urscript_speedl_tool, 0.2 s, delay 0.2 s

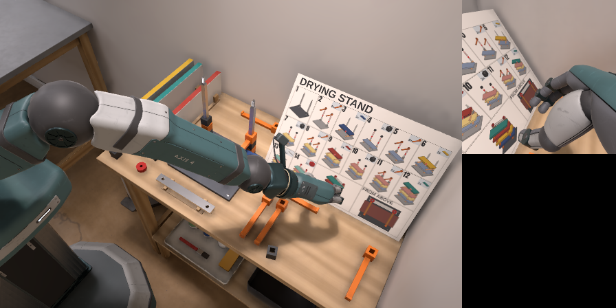R 228 723 463, 40 73 56, 83 -2 -56, 36, tips 15 21 125, 24 72 126, 6 73 125. Base. Camera 874, 0 79 61, 100 -1 0

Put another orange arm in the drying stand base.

speedl(in_tool([0.178, -0.131, -0.013, 0.13, -0.58, -1.04]), a=5)
rq_move(157)
set_thumb([0.000, 0.000, 0.000])
set_index([0.000, 0.000, 0.000])
set_middle([0.000, 0.000, 0.000])
set_base([0.000, 0.000, 0.00])
